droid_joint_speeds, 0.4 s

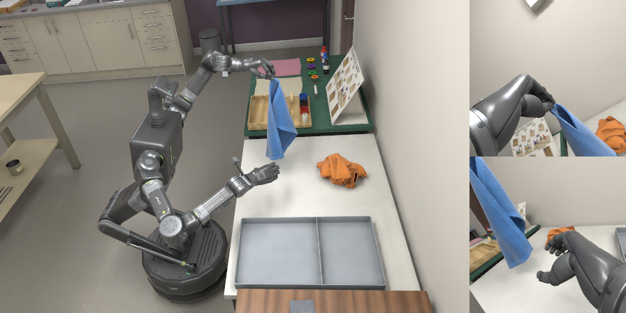R joints 74 56 -60 105 101 -30 34, 559 -96 169, -4 85 -53, 95 20 25, 50, tips 15 14 125, 21 79 125, 4 79 126, -12 80 121, -28 82 109. L joints 147 33 -91 96 58 -74 68, 587 111 504, 70 0 -72, -72 0 -70, 0, tips 15 -43 124, 22 -48 125, 2 -54 127, -12 -47 122, -27 -49 109. Torso joints 168. Base. Camera 801 -1432 1305, -21 76 -61, 98 17 -13

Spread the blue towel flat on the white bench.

[0.01, -0.02, -0.02, -0.02, 0.00, -0.02, 0.15, 0.48, 0.000, 0.000, 0.000, 0.000, 0.000, 0.000, 0.000, 0.000, 0.000, 0.000, 0.000, 0.000, 0.000, 0.000, 0.000, 0.01, -0.01, 0.01, -0.04, -0.01, 0.01, -0.03, 1.00, 0.000, 0.000, 0.000, 0.000, 0.000, 0.000, 0.000, 0.000, 0.000, 0.000, 0.000, 0.000, 0.000, 0.000, 0.000, 0.000, 0.000, 0.000, 0.000]
